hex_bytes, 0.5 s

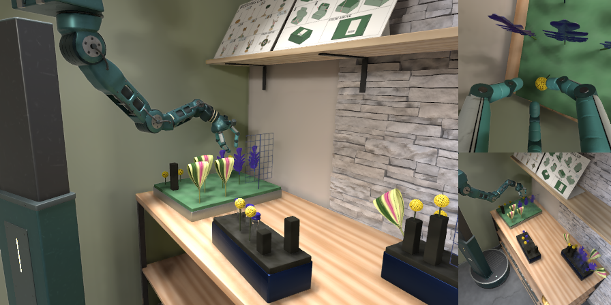R 5 285 1450, 37 92 11, -89 39 -25, 44, tips 0 -30 152, 26 15 152, -26 15 152. Base. Camera 489, 0 21 98, 100 -1 0

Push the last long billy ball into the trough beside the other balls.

80B88D94C800800800C2A8008377F57CF7DA7F48397DF7F2800800800
